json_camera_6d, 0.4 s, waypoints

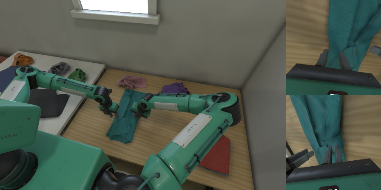R -49 136 957, -38 49 79, 88 45 14, 9. L -184 136 970, 21 66 72, 94 8 -34, 37. Base. Camera 871, -5 -64 -77
{"right": {"position": [-0.049, 0.136, 0.957], "rotation": [0.287, -0.746, 0.601, 0.881, 0.451, 0.140], "gripper": 0.009}, "left": {"position": [-0.184, 0.136, 0.970], "rotation": [0.284, -0.745, 0.604, 0.936, 0.079, -0.343], "gripper": 0.037}, "base": [0.000, 0.000, 0.000]}

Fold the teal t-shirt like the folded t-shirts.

{"right": {"position": [-0.047, 0.151, 0.975], "rotation": [0.286, -0.746, 0.601, 0.876, 0.458, 0.151], "gripper": 0.009}, "left": {"position": [-0.183, 0.153, 0.989], "rotation": [0.284, -0.748, 0.599, 0.944, 0.109, -0.311], "gripper": 0.037}, "base": [0.000, 0.000, 0.000]}
